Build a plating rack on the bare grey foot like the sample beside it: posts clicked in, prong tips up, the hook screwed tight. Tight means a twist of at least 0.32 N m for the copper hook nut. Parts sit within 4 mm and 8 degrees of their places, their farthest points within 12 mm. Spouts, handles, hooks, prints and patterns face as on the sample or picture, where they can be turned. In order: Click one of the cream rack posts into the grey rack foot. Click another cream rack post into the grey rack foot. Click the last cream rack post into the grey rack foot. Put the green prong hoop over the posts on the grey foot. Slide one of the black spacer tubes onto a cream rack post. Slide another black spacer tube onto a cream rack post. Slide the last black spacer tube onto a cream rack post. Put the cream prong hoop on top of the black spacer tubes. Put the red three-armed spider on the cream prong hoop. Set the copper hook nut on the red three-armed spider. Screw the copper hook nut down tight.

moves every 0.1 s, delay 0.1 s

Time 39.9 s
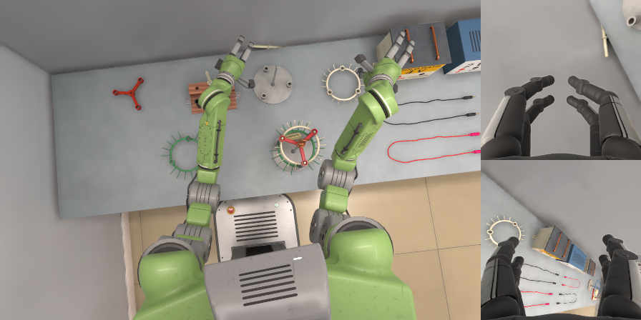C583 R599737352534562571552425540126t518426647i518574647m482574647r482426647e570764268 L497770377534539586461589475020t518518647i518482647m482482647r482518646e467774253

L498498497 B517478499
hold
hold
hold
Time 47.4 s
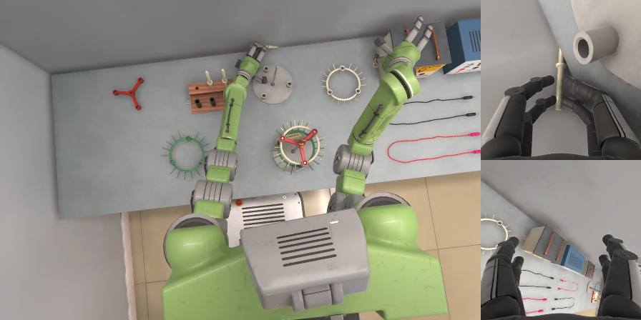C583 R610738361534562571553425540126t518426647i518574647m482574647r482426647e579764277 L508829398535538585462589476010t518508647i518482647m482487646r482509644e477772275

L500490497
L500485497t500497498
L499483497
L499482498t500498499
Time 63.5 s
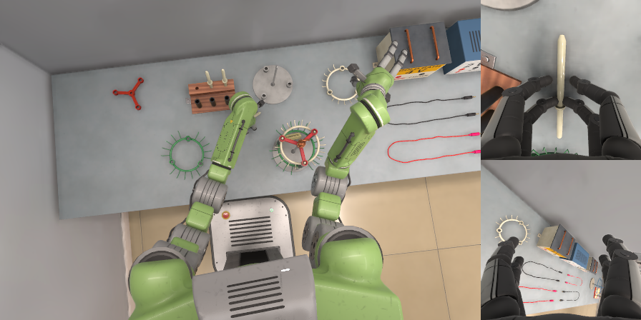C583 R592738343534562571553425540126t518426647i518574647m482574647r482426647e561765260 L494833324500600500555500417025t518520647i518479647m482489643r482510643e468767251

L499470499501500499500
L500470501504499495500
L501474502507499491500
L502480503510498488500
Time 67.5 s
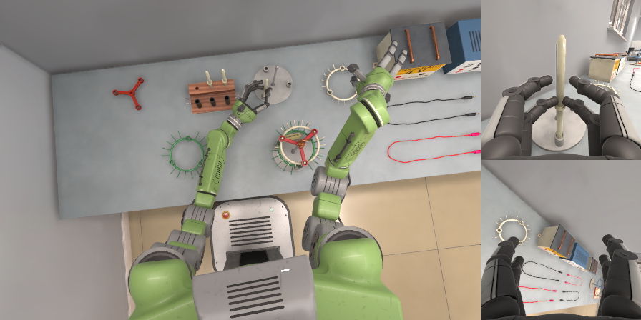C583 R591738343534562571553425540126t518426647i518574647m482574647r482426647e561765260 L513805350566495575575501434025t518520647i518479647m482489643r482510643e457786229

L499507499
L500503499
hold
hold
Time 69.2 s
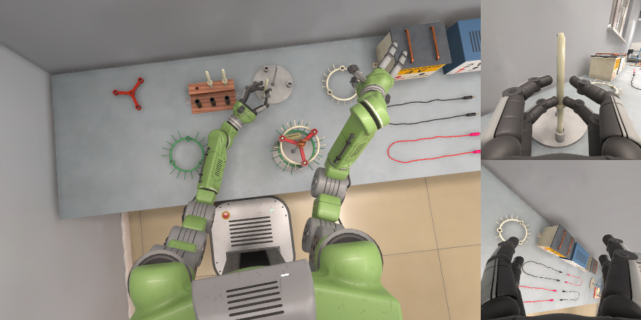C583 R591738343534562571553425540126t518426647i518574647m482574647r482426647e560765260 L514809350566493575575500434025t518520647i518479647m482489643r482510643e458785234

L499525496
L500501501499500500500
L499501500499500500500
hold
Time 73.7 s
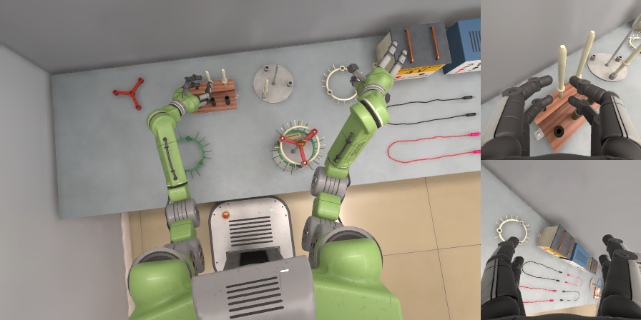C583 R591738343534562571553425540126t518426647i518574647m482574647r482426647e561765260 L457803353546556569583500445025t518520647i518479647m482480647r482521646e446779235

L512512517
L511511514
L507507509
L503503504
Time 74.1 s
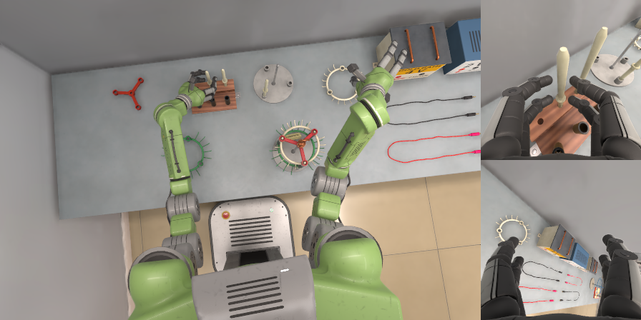C583 R591738343534562571553425540126t518426647i518574647m482574647r482426647e561765260 L462808359546556569583500445025t518520647i518479647m482480647r482521646e446778240

hold
L500499499
hold
hold
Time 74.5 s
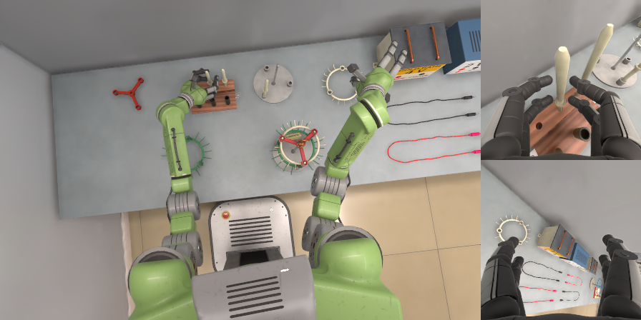C583 R591738343534562571553425540126t518426647i518574647m482574647r482426647e561765260 L463809361546556569583500445025t518520647i518479647m482480647r482521646e446778241

hold
Lm500515497r500485497
Lm500518493r500482493
Lm500518493r500482493
Lm500517492r500483492
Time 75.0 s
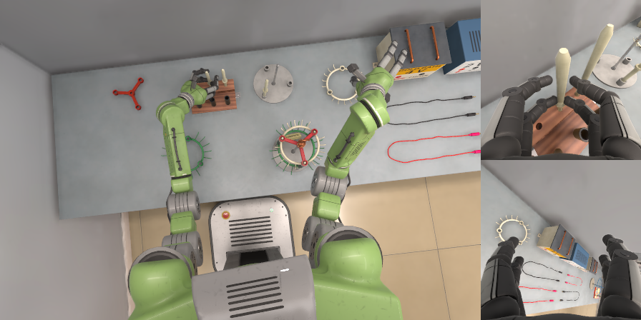C583 R591738343534562571553425540126t518426647i518574647m482574647r482426647e561765260 L463809361546556569583500445025t518520647i518479647m482488645r482512644e447778241

Lm500517491r500483491
hold
hold
hold
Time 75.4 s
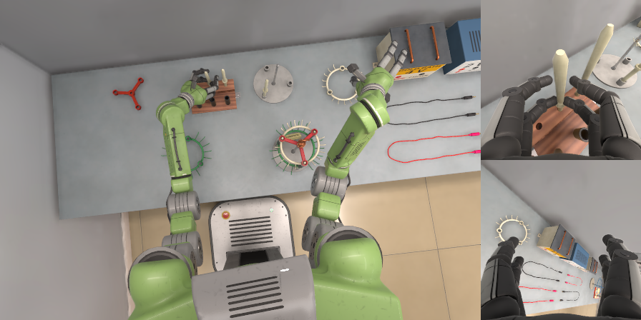C583 R591738343534562571553425540126t518426647i518574647m482574647r482426647e561765260 L463809361546556569583500445025t518520647i518479647m482489644r482511643e447778241

Lr500484492
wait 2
L500493499
L500485499
L500475499
L500468498
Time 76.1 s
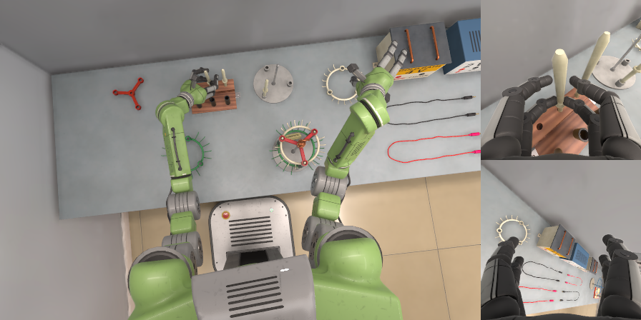C583 R591738343534562571553425540126t518426647i518574647m482574647r482426647e561765260 L463806361546556569583500445025t518520647i518479647m482489644r482511643e447777241

L501463496
L505462494
L514461488500499500500
L524463481500498500500
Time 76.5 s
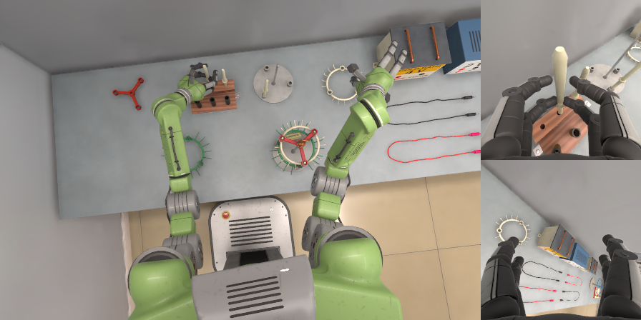C583 R591738343534562571553425540126t518426647i518574647m482574647r482426647e561765260 L464792360545556569584500445025t518520647i518479647m482489644r482511643e447775242

L534467478500498500500
L543473478
L548480481500499500500
L550486484500498500500
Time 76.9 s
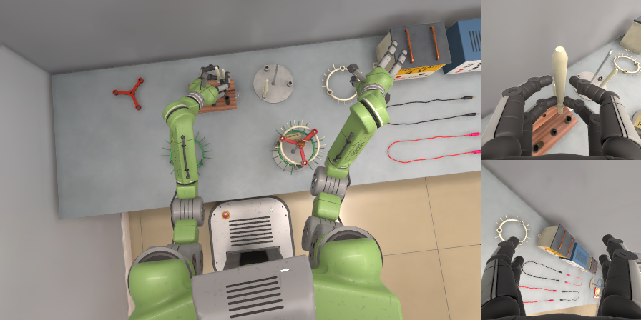C583 R591738343534562571553425540126t518426647i518574647m482574647r482426647e561765260 L477778352543556571585500447025t518520647i518479647m482489644r482511643e452774237

L552491488
L554494490500499499500
L554499494500499499500
L553503498
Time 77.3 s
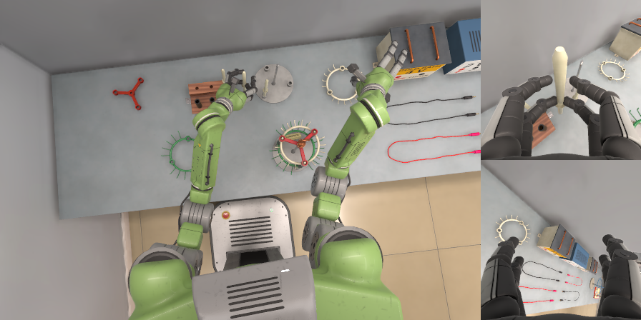C583 R591738343534562571553425540126t518426647i518574647m482574647r482426647e561765260 L499774347541556572586500450025t518520647i518479647m482489644r482511643e458774234

Re500500499 L552508503500499500500e520500511
L550513507
L547519513500499500500
L542523518500499499500
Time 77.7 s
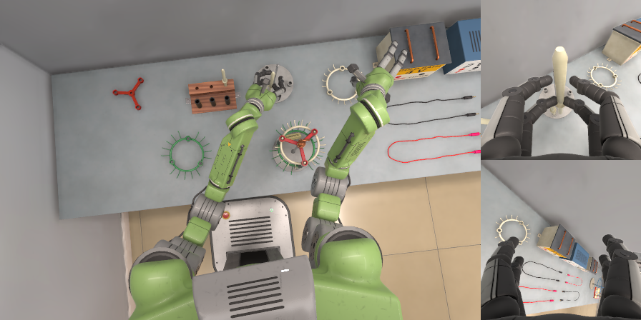C583 R592738343534562571553425540126t518426647i518574647m482574647r482426647e560764259 L522777348540556572587500451025t518520647i518479647m482489644r482511643e467773238

L534528521501499499500
L527531523501499500500
L519532523500499500500
L511530521
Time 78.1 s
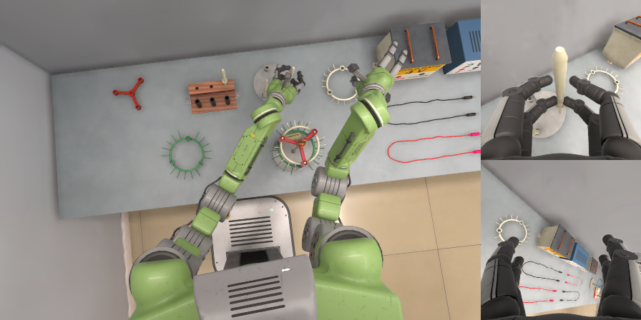C583 R592738343534562571553425540126t518426647i518574647m482574647r482426647e560764259 L538789357539556573588500453025t518520647i518479647m482489644r482511643e475770246

L504523516
L500515511
L498507505
hold
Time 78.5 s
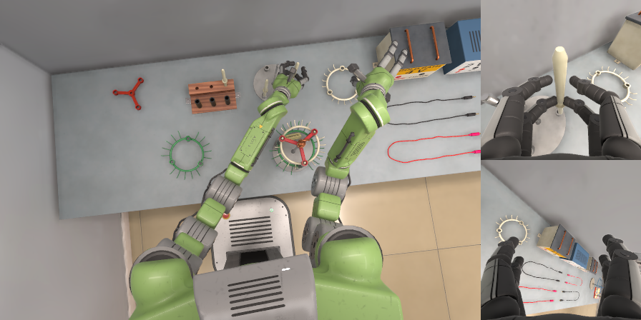C583 R592738343534562571553425540126t518426647i518574647m482574647r482426647e560764259 L542799364539556573588500453025t518520647i518479647m482489644r482511643e478768251

hold
L499499499500499500500
L499499499
hold
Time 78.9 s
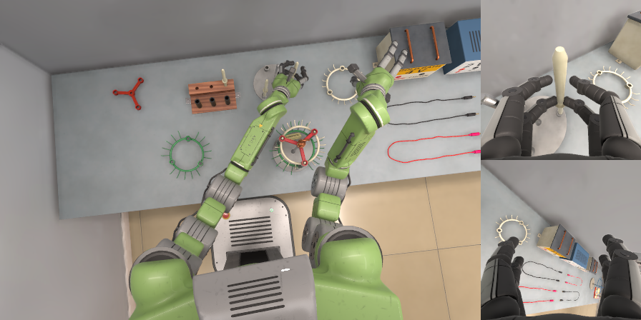C583 R592738343534562571553425540126t518426647i518574647m482574647r482426647e560764259 L542800365538556573589500454025t518520647i518479647m482489644r482511643e479767252

L499499499501500500500
L499502499
L499506499502501501500
L499509499
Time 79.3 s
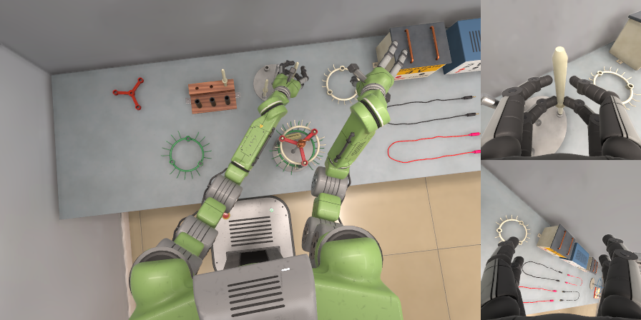C583 R592738343534562571553425540126t518426647i518574647m482574647r482426647e560764259 L542801365538556574589500454025t518520647i518479647m482489644r482511643e479768252

L499510499501501500500
L499511499
L499510499501500500500
L499509499
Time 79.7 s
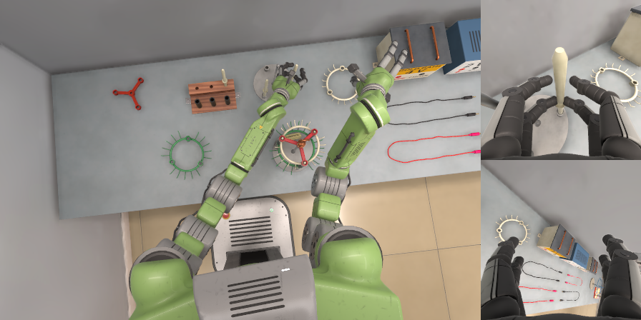C583 R592738343534562571553425540126t518426647i518574647m482574647r482426647e560764259 L542805365539555574588502453025t518520647i518479647m482489644r482511643e478769252

L499508498
hold
L499500499
hold
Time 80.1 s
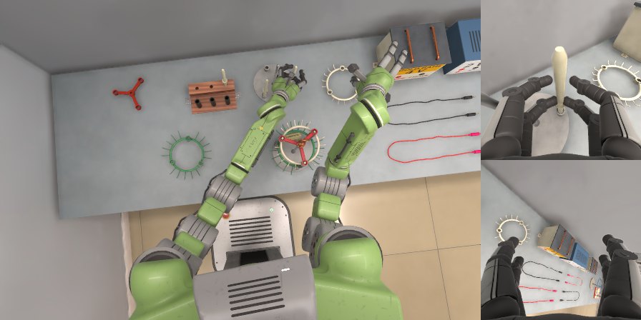C583 R592738343534562571553425540126t518426647i518574647m482574647r482426647e560764259 L542809365539554574588502453025t518520647i518479647m482489644r482511643e478769251

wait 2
L500502498
L500504498499500500500
L499506498
L499509498
L499511498
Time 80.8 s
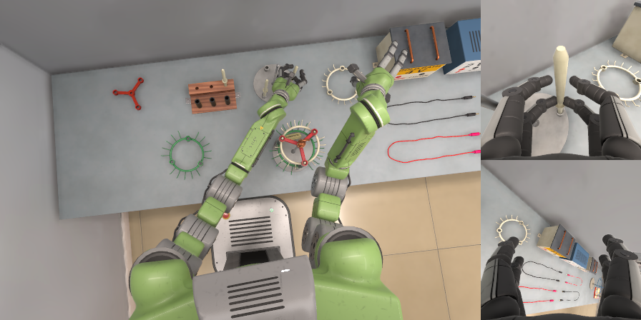C583 R591738343534562571553425540126t518426647i518574647m482574647r482426647e560764259 L542809365539555574588502453025t518520647i518479647m482488644r482510643e479769252

L499514498
L498516497
L498518497
L497520497
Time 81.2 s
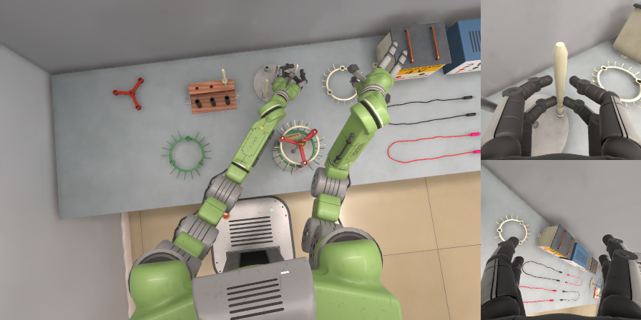C583 R591738343534562571553425540126t518426647i518574647m482574647r482426647e560764259 L542809366539554575588502453025t518520647i518479647m482488643r482510643e479768252

L497523496
L497524496
L497526496
L498528496
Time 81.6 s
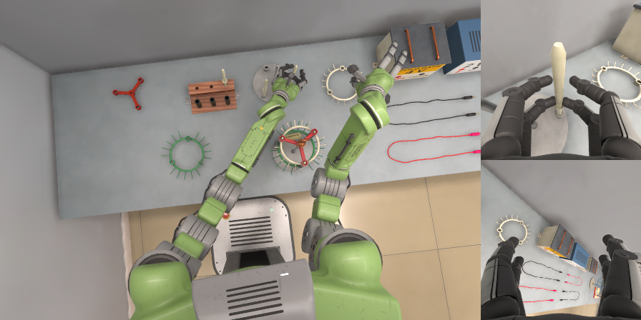C583 R591738343534562571553425540126t518426647i518574647m482574647r482426647e560764259 L542809366539553575588501453025t518520647i518479647m482487643r482509641e479768253

L500501501500500500500
hold
R501501502
hold
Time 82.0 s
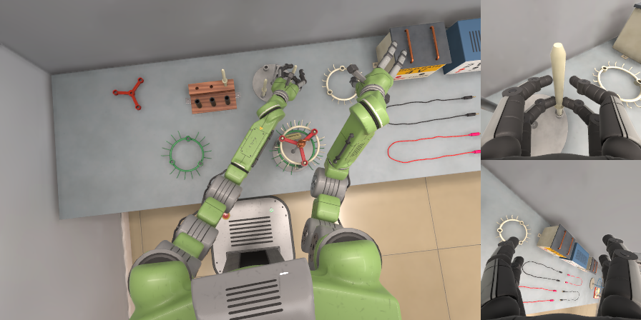C583 R591738343534562571553425540126t518426647i518574647m482574647r482426647e560765259 L542809366539553575588502453025t518520647i518479647m482487643r482509641e479769252

hold
hold
Lr500485493
Lm500490499r500510500
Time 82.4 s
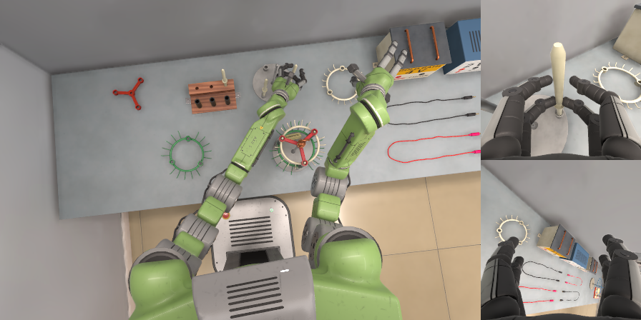C583 R591738343534562571553425540126t518426647i518574647m482574647r482426647e560764259 L542809366539553576588502453025t518520647i518479647m482487643r482509642e479769252

L501502499m500492498r500508498
Lm500492498r500508498
Lm500491498r500511500
Lm500488500r500509502
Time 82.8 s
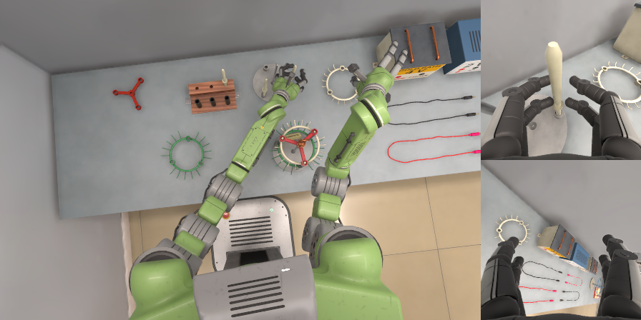C583 R592738343534562571553425540126t518426647i518574647m482574647r482426647e561764259 L543810366539553575588502453025t518520647i518479647m482480641r482516640e479769252

Lm500494502r500506503
Lm500503503r500500503
Lm500508503r500498503
Lm500507503r500498503
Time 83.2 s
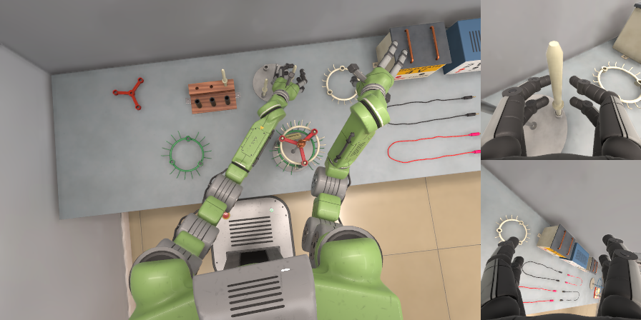C583 R592738343534562571553425540126t518426647i518574647m482574647r482426647e560764259 L542810366539553575588501453025t518520647i518479647m482474643r482523643e479769252

Lm500503503r500499503
hold
hold
hold
L497496495r500499500
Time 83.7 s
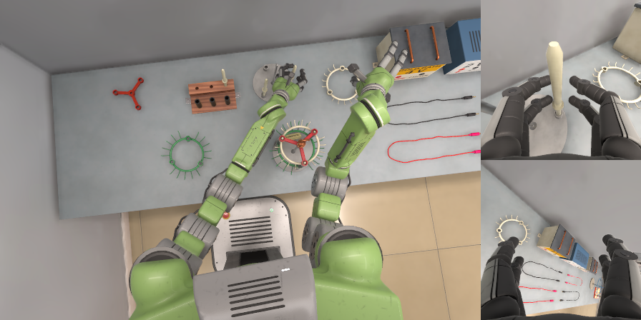C583 R592738343534562571553425540126t518426647i518574647m482574647r482426647e560764259 L542810366539553575588501453025t518520647i518479647m482479646r482521646e479769252

L494492489
L489486482m500501500
L486481476
L485477471
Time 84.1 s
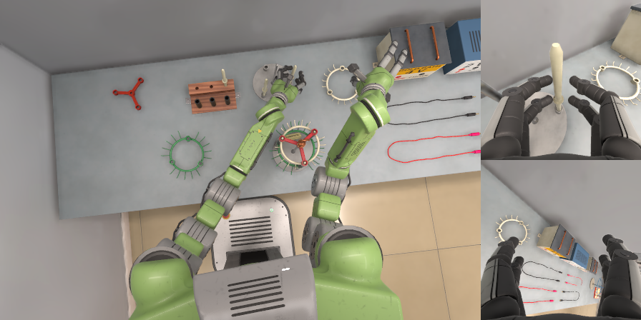C583 R592738344534562571553425540126t518426647i518574647m482574647r482426647e560764259 L540807362539553575588501453025t518520647i518479647m482479646r482521646e476771248

L484474469499501500500
L480472468
L474473468499502500500
L467477470
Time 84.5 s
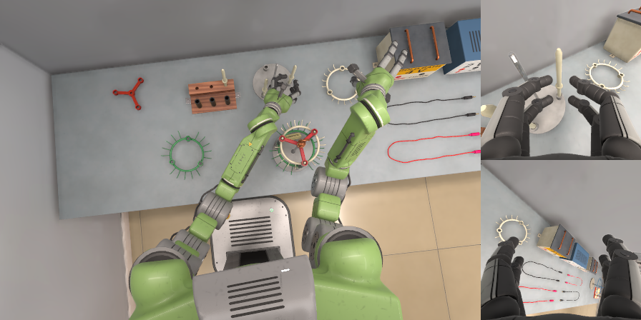C583 R592738343534562571553425540126t518426647i518574647m482574647r482426647e560764259 L533797350540553575588501452025t518520647i518479647m482480646r482521646e470776237

L460482475500502500500
L453488481
L449494487499502501500
L446500494
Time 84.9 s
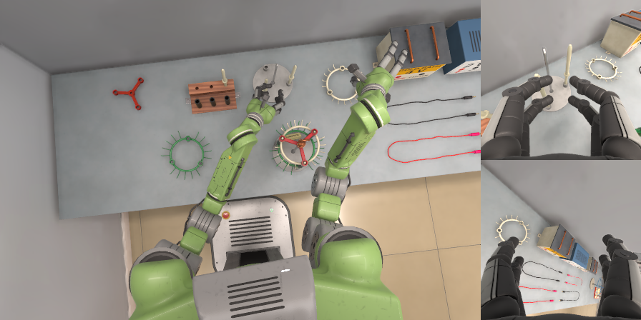C583 R592738343534562571553425540126t518426647i518574647m482574647r482426647e560764259 L517789339542553573587501450025t518520647i518479647m482480646r482521646e461779226

L446504499499501500500
L447508505499501500500
L448512510499502500500
L451516516
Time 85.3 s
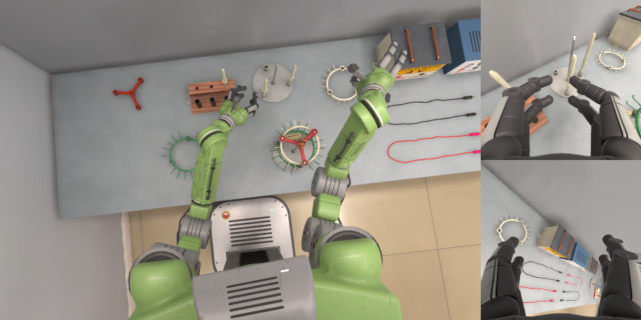C583 R591738343534562571553425540126t518426647i518574647m482574647r482426647e560764259 L495790339543555572585500448025t518520647i518479647m482480646r482521646e455780221

L455517520500501501500
L462518524500501501500
L471517525499501500500
L482514520499501500500
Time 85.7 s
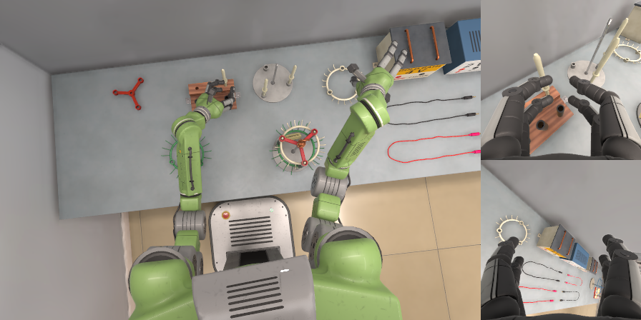C583 R591738343534562571553425540126t518426647i518574647m482574647r482426647e560764259 L477798347545555570584500446025t518520647i518479647m482480646r482521646e451779228

L490509513
L496504506
hold
hold
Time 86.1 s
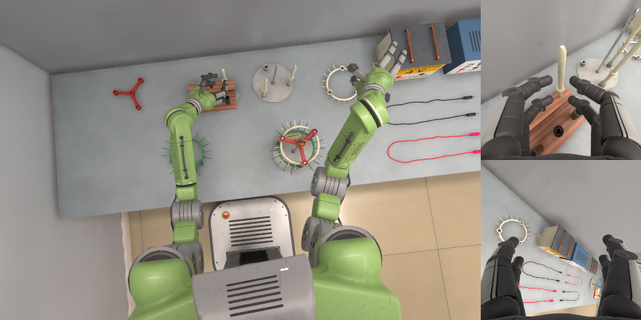C583 R591738343534562571553425540126t518426647i518574647m482574647r482426647e560764259 L471802354546556569583499445025t518520647i518479647m482480646r482521646e450778234

hold
L503502503
L506506508
L510510513
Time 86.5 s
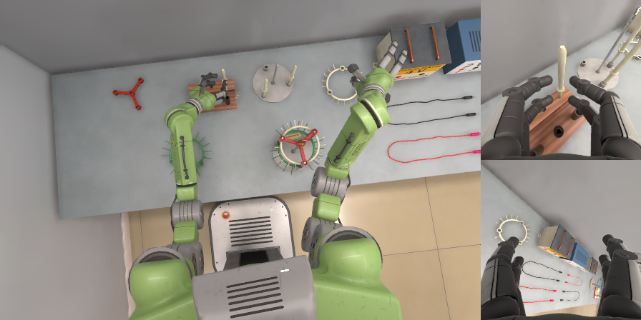C583 R591738343534562571553425540126t518426647i518574647m482574647r482426647e560764259 L472803354546556569583500445025t518520647i518479647m482480646r482521646e450778235

L512512516501500500500
L510511514
L507508509
L503503504
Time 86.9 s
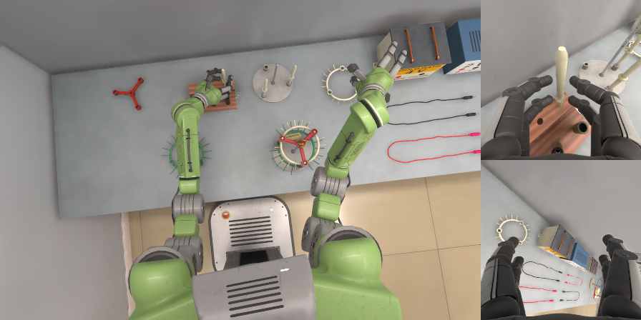C583 R591738343534562571553425540126t518426647i518574647m482574647r482426647e560764259 L476808361546556569583500445025t518520647i518479647m482480646r482521646e451777240

hold
hold
hold
Lm500509501r500491500
Lm500518493r500482493
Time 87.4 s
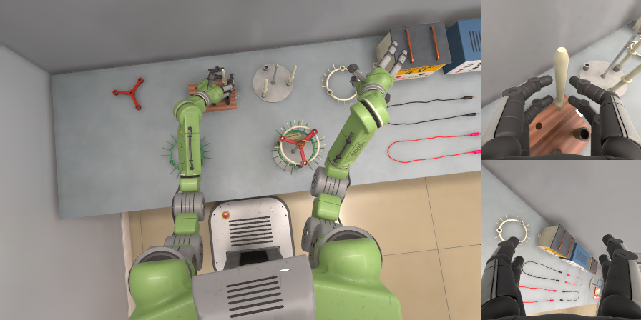C583 R591738343534562571553425540126t518426647i518574647m482574647r482426647e560764259 L477808362546555569583500445025t518520647i518479647m482480646r482521646e451777241

Lm500518493r500482493
Lm500518492r500482492
Lm500517491r500483491
Lr500483491
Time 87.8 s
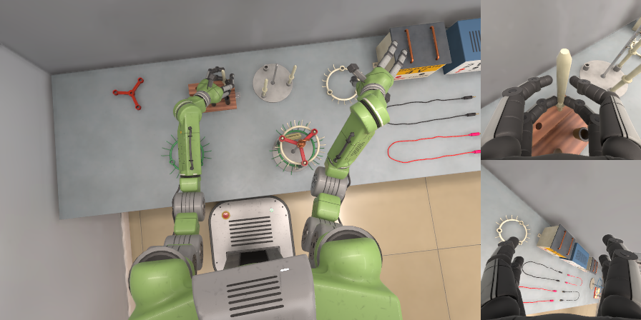C583 R591738343534562571553425540126t518426647i518574647m482574647r482426647e560764259 L477809362546556569583500445025t518520647i518479647m482489644r482511644e451777241

Lm500517491
L500499499
hold
hold
hold
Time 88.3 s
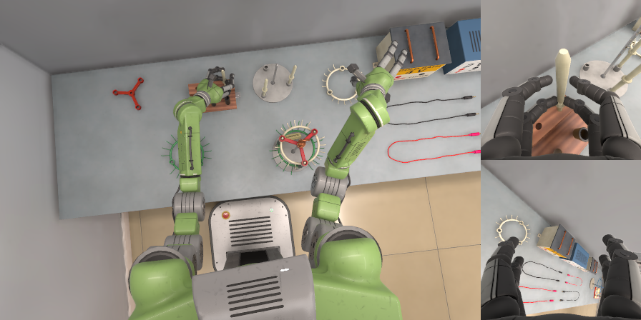C583 R591738343534562571553425540126t518426647i518574647m482574647r482426647e560764259 L477809362546555569583500445025t518520647i518479647m482489644r482511644e451777241

L499493499
L499487499
L500478499
L500472498
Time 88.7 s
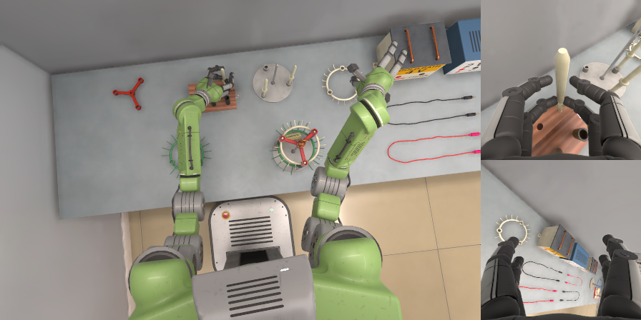C583 R591738343534562571553425540126t518426647i518574647m482574647r482426647e560764259 L477805362546555569583500445025t518520647i518479647m482489644r482511644e451777241

L501467499
L502468500500501500500
L509472504500503500500
L517480508500505500500
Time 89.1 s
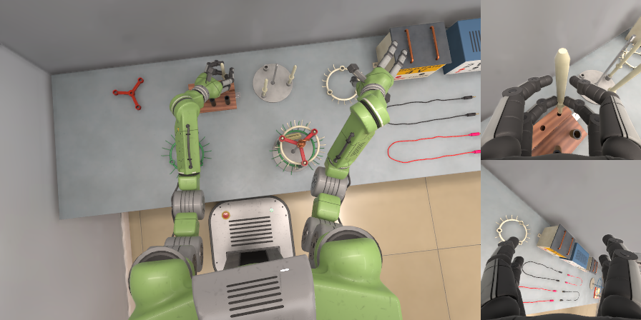C583 R591738343534562571553425540126t518426647i518574647m482574647r482426647e560764259 L478792363546555569583500444025t518520647i518479647m482489644r482511644e451774243

L529488513500506500500
L538496517500507500500
L543502519500507500500
L544507519500506500500
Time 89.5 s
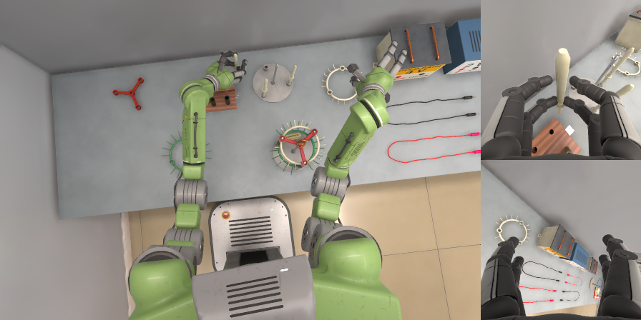C583 R591738343534562571553425540126t518426647i518574647m482574647r482426647e560764259 L491789369552556564577500437025t518520647i518479647m482489644r482511644e454769251

L544511519500506500500
L542514519501506500500
L536516516501506500500
L530517513500505500500
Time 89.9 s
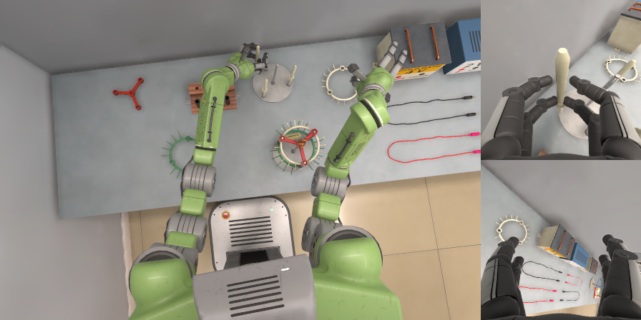C583 R592738343534562571553425540126t518426647i518574647m482574647r482426647e560764259 L510794378558556559571500430025t518520647i518479647m482489644r482511644e461763262

L520514508500504500500
L510510504
L503505500500501500500
hold
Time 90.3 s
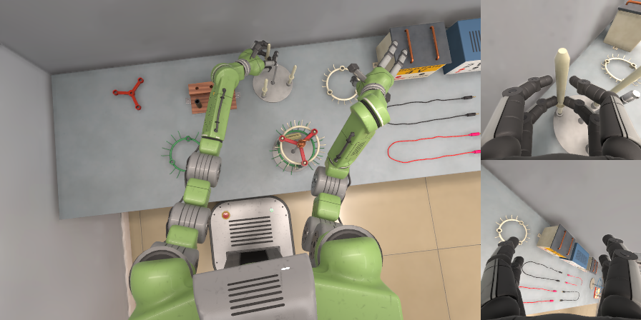C583 R592738344534562571553425540126t518426647i518574647m482574647r482426647e560764259 L518800381561556556568500426025t518520647i518479647m482489644r482511644e465757270

hold
hold
L499503499501500500500
L499507499
L499509499
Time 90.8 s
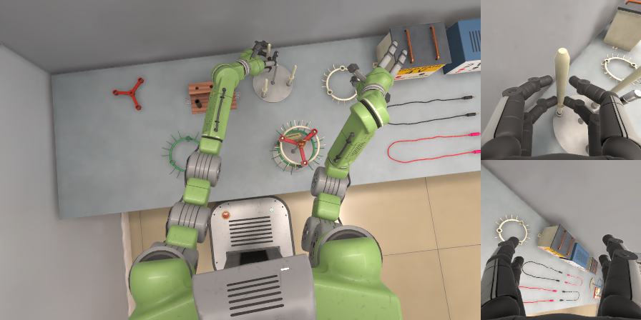C583 R592738343534562571553425540126t518426647i518574647m482574647r482426647e560764259 L518801381561556556567500426025t518520647i518479647m482489644r482511644e465757270

L499510499
L499510499
L499510499
L499509498
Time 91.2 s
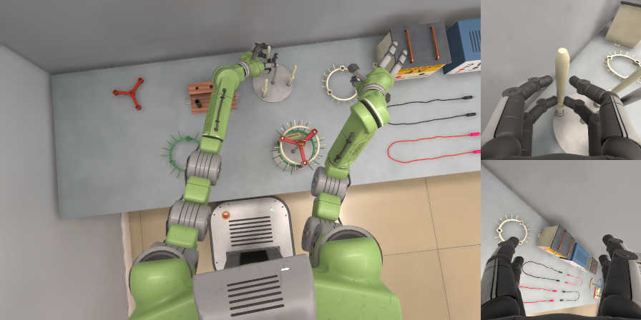C583 R592738343534562571553425540126t518426647i518574647m482574647r482426647e561764259 L518805382561556556567500426025t518520647i518479647m482489644r482511644e465757271

L499506498
L499502498
hold
L499499498
